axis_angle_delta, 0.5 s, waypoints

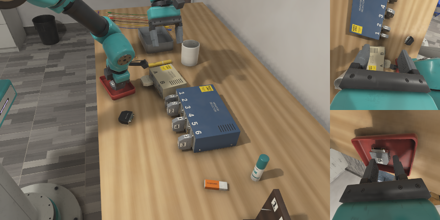R 553 204 43, -16 37 -91, 38 -83 -41, 38. L 740 130 242, 10 -49 -87, -98 -19 0, 70. Camera 645 -585 611, 9 73 -68, 99 -12 1

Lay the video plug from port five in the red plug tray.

right position: 0.7 -1.7 9.8; rotation: -0.91 -0.41 0.00 9.3
left position: 0.0 0.0 0.0; rotation: -0.36 -0.83 -0.42 0.4
